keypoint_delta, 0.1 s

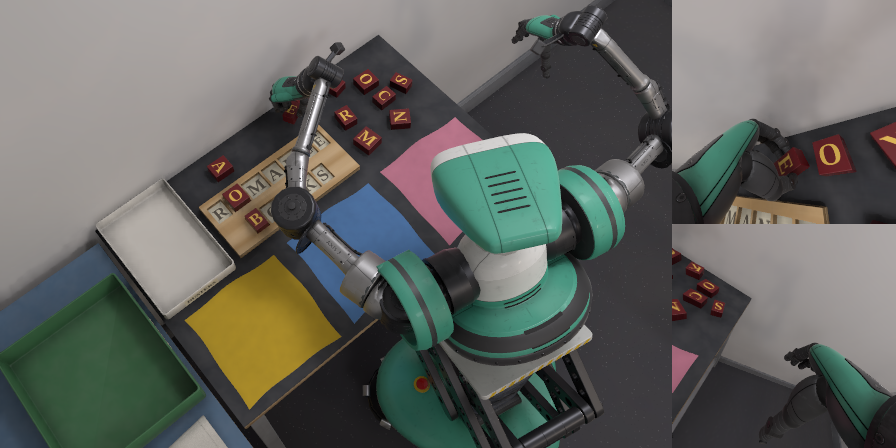R 406 1341 1078, 0 100 0, -47 0 88, 96, tips 15 -12 123, 21 106 124, 4 106 125, -13 107 122, -28 104 102. L -165 1467 1030, -4 99 -9, 90 0 -44, 25, tips 15 -25 124, 24 -65 125, 7 -64 126, -10 -43 56, -22 -42 51. Base. Camera 1520, -3 90 44, 100 4 0

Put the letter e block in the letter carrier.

R500500500 L506476494489499508513499491t501482495i499509497m500510496r500500500l501501501
